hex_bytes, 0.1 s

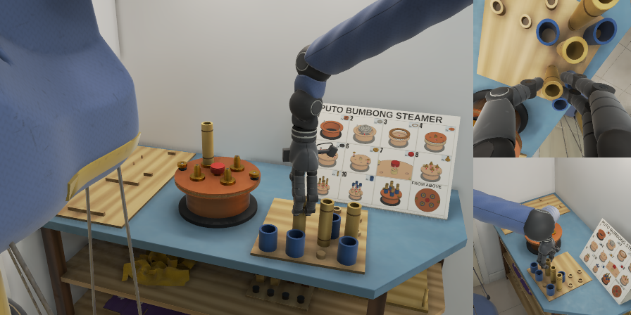R 163 582 1031, 1 100 -1, 9 -1 -100, 27, tips 0 -27 176, 15 24 178, -15 21 178. Base. Camera 696, 0 40 92, 100 0 0

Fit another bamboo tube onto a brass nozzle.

800800800800800800EF980080E7FF800800800800800800800800800
